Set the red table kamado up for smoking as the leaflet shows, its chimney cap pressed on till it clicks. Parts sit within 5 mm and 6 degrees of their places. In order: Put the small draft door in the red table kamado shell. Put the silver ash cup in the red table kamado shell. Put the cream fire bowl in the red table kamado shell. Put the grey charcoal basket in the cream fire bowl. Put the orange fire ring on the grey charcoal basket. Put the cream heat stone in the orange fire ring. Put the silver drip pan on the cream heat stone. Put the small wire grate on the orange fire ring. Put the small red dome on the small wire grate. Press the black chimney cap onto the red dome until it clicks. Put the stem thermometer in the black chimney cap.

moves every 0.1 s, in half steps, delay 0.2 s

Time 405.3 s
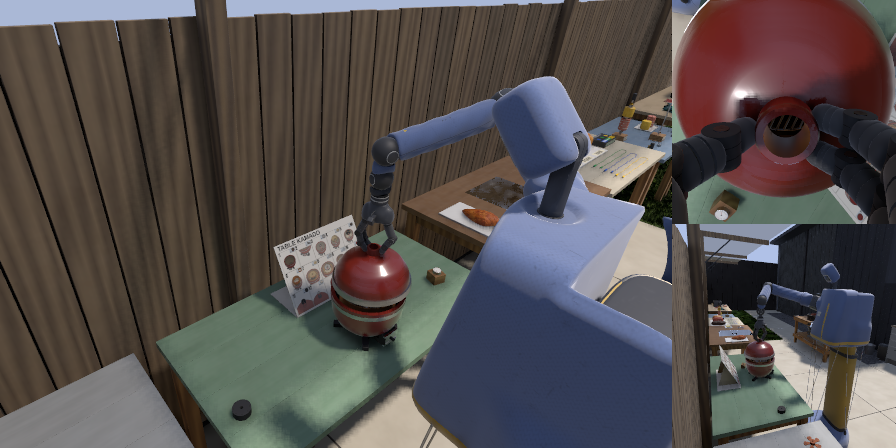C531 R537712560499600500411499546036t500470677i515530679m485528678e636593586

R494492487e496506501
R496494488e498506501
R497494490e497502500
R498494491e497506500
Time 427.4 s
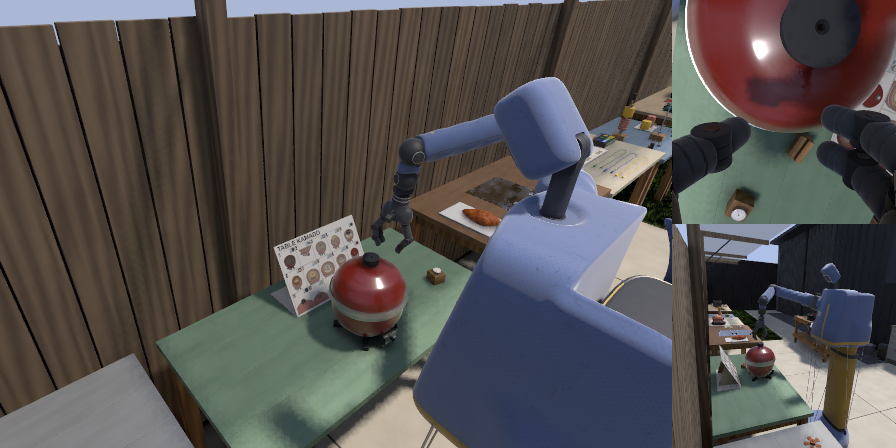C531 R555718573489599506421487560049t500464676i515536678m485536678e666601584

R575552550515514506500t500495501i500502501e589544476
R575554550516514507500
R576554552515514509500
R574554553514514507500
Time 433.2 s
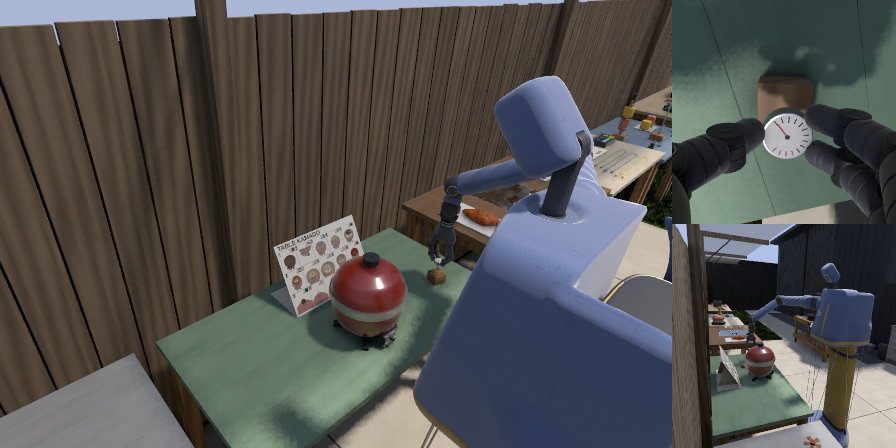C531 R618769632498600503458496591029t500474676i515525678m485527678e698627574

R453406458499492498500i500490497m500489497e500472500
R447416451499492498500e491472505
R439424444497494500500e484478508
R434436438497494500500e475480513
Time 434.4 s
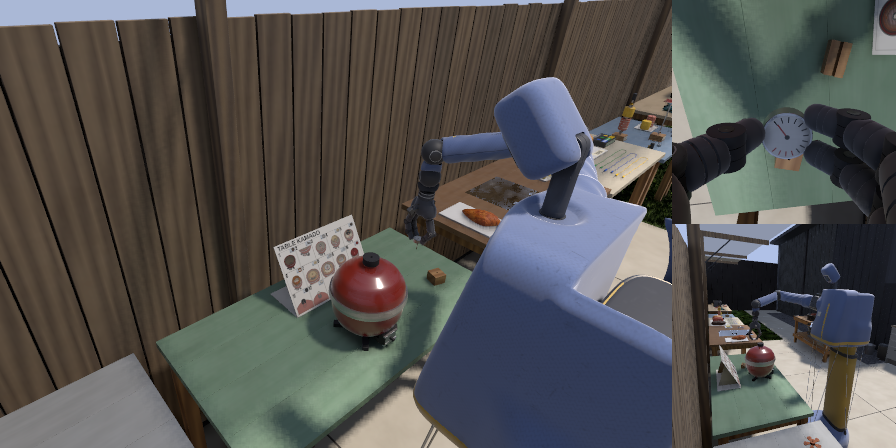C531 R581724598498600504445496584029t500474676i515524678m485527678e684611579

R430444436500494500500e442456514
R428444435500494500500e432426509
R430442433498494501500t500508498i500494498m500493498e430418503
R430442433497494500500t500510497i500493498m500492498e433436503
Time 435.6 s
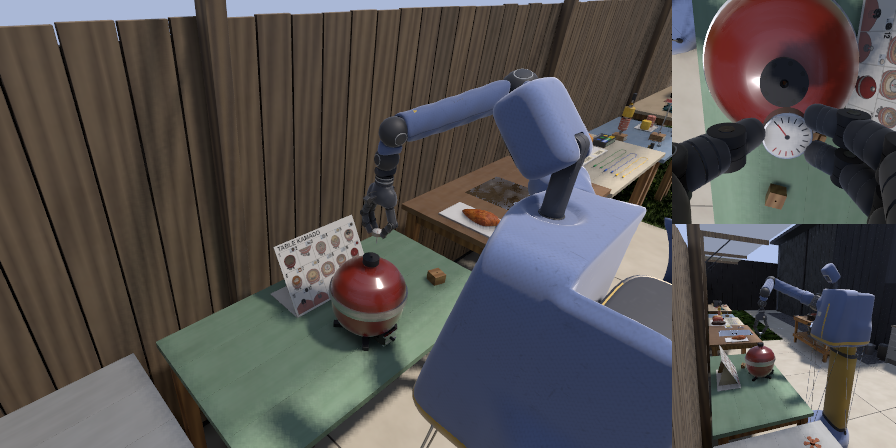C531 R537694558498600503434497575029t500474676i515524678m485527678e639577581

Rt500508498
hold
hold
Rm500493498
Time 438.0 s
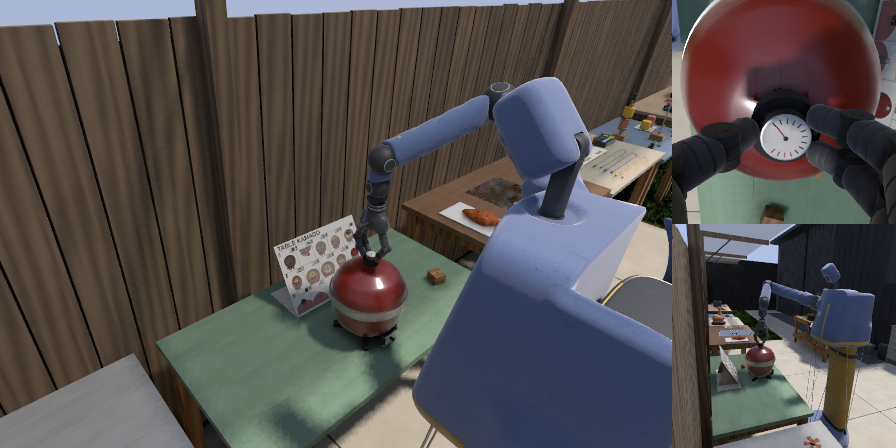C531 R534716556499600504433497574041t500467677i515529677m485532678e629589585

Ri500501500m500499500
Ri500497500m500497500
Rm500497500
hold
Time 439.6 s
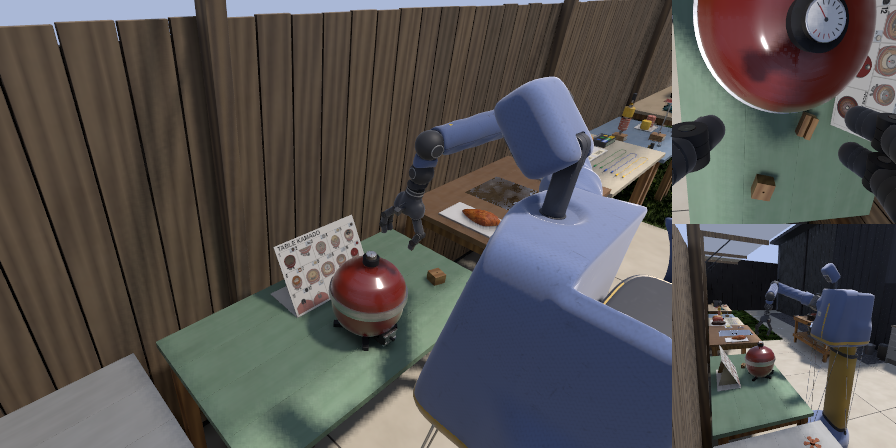C531 R563702565484597516432477570089t500443677i515555678m485555678e680592577

R578486519510498510500
R566488518509498508500
R550490514508500506500
R529494507505500503500
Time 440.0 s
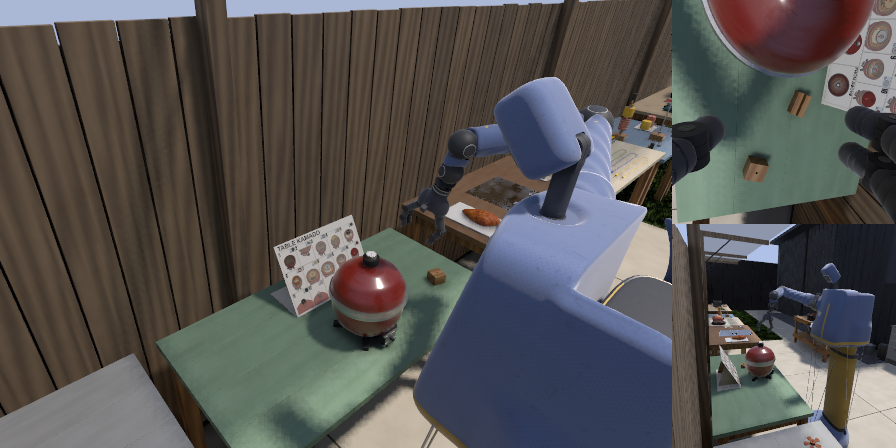C531 R580699571475594523433466566089t500443677i515555678m485555678e708606566

R510496500
hold
hold
hold
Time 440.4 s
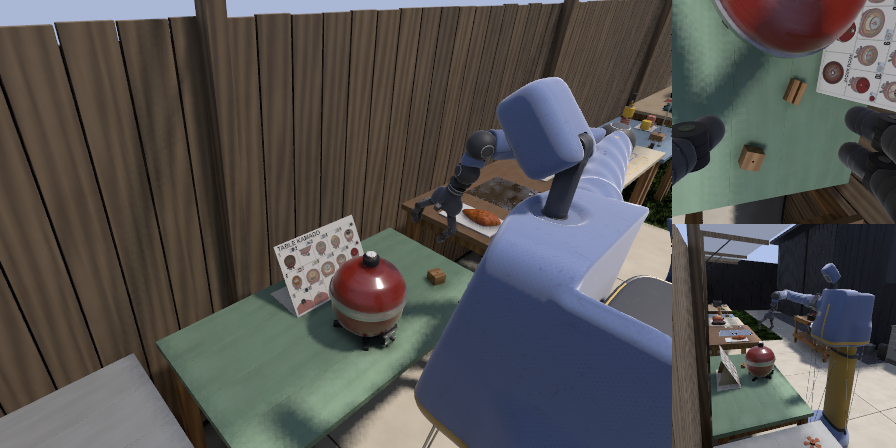C531 R585698573472593526434462565089t500443677i515555678m485555678e714611563

hold
hold
hold
hold
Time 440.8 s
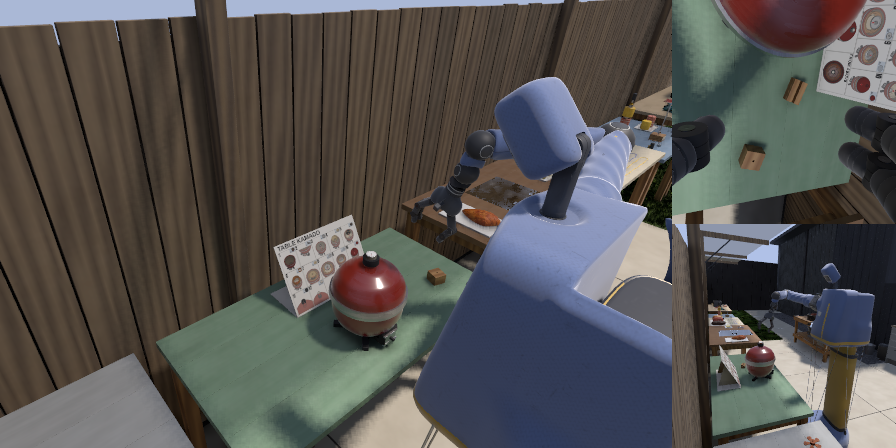C531 R586698573473593526434462565089t500443677i515555678m485555678e714611563

hold
hold
hold
hold
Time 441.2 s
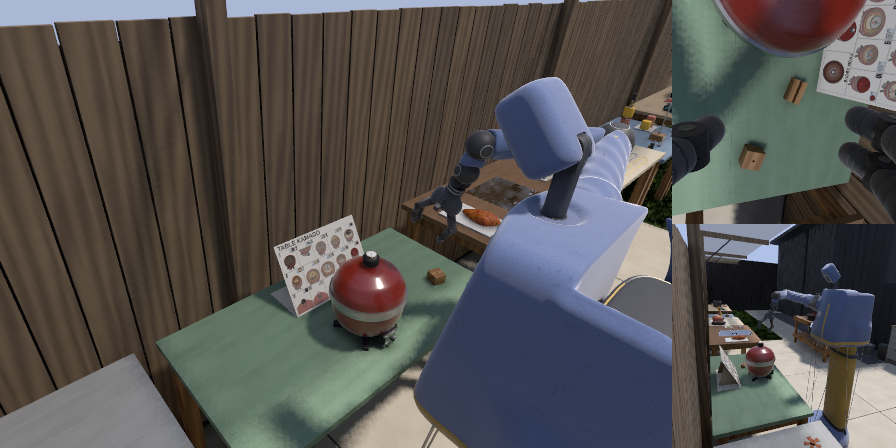C531 R585698573473593526434463565089t500443677i515555678m485555678e714611563

hold
hold
hold
hold
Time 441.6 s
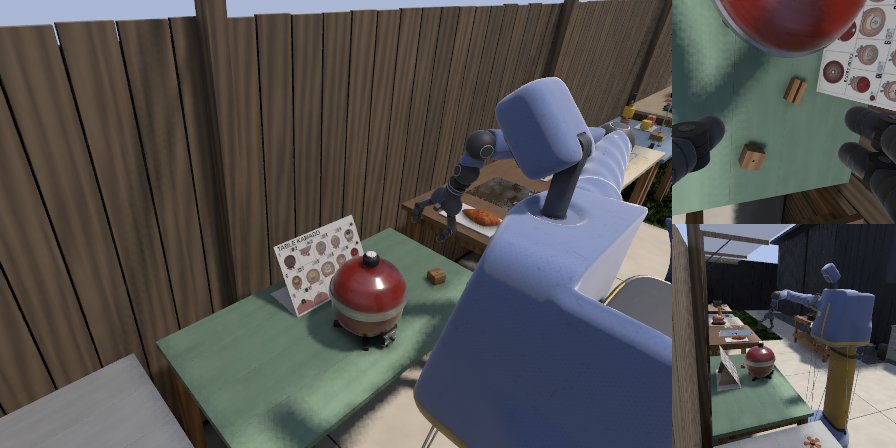C531 R585698573473593526434463565089t500443677i515555678m485555678e714611563

hold
hold
hold
hold
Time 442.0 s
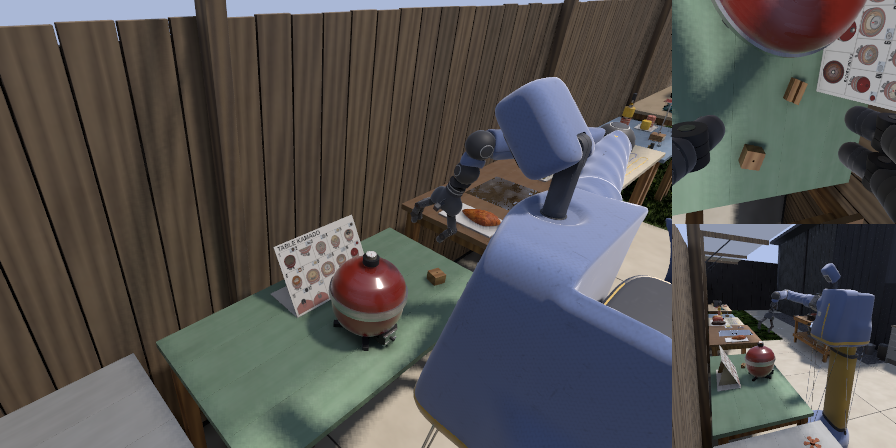C531 R585698573473593526434463565089t500443677i515555678m485555678e714611563

done
